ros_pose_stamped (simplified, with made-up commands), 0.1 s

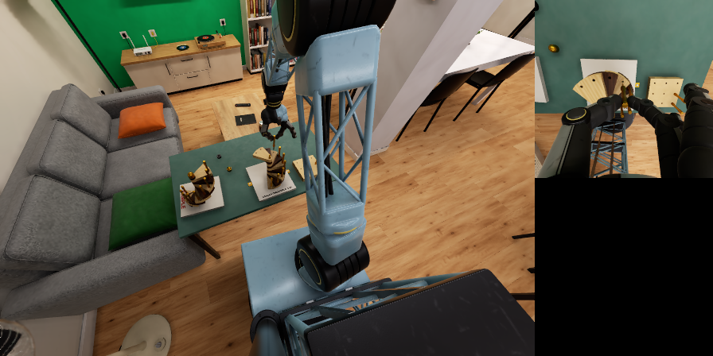R 644 -17 1020, 1 -4 -100, 10 -99 4, 5, tips 0 -14 175, 30 104 172, 0 14 178, -30 96 176. Base. Camera 9 185 1638, 54 -14 -83, -25 -97 0
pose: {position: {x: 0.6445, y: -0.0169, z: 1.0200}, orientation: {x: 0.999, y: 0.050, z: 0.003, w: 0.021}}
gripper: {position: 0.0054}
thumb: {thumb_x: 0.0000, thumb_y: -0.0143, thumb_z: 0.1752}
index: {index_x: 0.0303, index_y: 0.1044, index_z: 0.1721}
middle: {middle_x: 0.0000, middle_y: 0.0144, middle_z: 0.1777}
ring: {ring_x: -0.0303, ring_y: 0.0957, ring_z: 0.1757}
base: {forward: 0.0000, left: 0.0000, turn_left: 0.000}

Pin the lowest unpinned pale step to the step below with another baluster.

pose: {position: {x: 0.6454, y: -0.0175, z: 1.0159}, orientation: {x: 0.999, y: 0.050, z: 0.002, w: 0.020}}
gripper: {position: 0.0000}
thumb: {thumb_x: 0.0000, thumb_y: 0.0025, thumb_z: 0.1671}
index: {index_x: 0.0303, index_y: 0.1010, index_z: 0.1738}
middle: {middle_x: 0.0000, middle_y: -0.0139, middle_z: 0.1633}
ring: {ring_x: -0.0303, ring_y: 0.0943, ring_z: 0.1765}
base: {forward: -0.0002, left: 0.0000, turn_left: 0.000}
